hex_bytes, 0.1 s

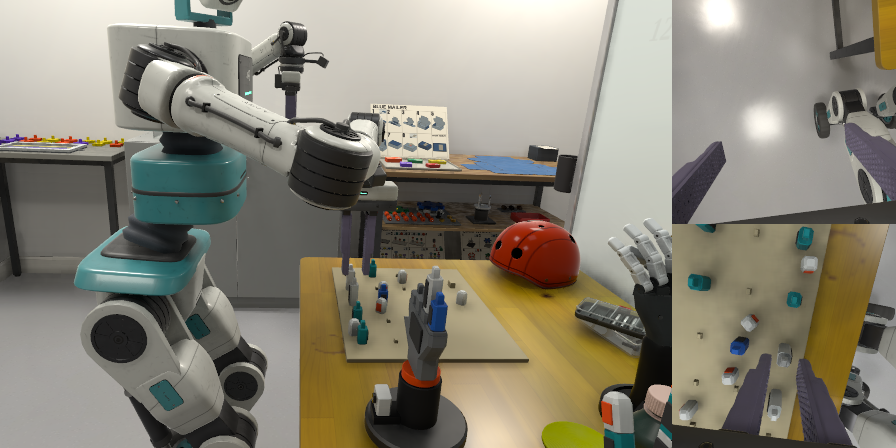R 54 346 852, 0 100 0, -100 0 -10, 28. L -119 157 1349, 0 100 0, 5 0 -100, 128. Base. Camera 432, 1 29 96, 100 -5 0

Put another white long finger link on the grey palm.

7FA80987A800800800C8A800800800800800800000800800800
